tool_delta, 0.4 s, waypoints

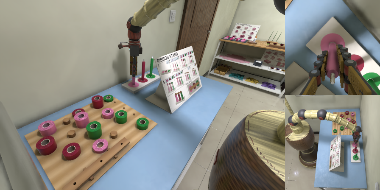R -38 370 810, 0 100 0, -12 0 99, 19. Base. Camera 1262, 3 55 83, 100 -5 0

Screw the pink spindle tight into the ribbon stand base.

R500501500500500590511 B500500500
